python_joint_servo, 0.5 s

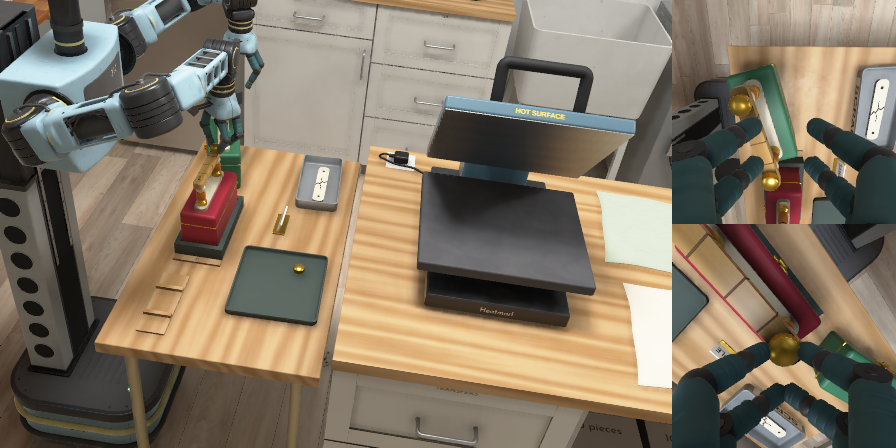R joints 115 11 -98 100 -66 83 126, 372 40 208, 0 0 -100, -76 65 0, 18, tips 18 -17 130, 19 17 130, -19 6 126, -19 -5 126. L joints 114 72 -88 124 -69 106 55, 361 268 261, 0 0 -100, 100 -1 0, 35, tips 18 26 131, 19 -25 131, -19 -25 131, -19 25 131. Torso joints 653. Base. Camera 736 -1334 1090, -4 79 -61, 99 12 9
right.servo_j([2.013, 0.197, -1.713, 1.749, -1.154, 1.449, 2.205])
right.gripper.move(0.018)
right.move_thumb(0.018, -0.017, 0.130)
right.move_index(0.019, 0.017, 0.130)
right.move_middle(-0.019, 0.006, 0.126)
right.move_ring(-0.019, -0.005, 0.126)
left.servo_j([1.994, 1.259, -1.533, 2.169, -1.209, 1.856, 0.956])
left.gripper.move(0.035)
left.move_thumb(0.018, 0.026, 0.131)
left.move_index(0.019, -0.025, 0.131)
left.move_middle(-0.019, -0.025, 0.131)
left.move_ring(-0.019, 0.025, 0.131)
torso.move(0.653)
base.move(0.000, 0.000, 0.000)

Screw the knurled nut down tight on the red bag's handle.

right.servo_j([2.027, 0.201, -1.726, 1.746, -1.140, 1.443, 2.322])
right.gripper.move(0.003)
right.move_thumb(0.019, 0.003, 0.122)
right.move_index(0.018, -0.013, 0.114)
right.move_middle(-0.019, -0.010, 0.117)
right.move_ring(-0.019, 0.010, 0.117)
left.servo_j([1.995, 1.260, -1.532, 2.170, -1.209, 1.856, 0.957])
left.move_thumb(0.018, 0.025, 0.131)
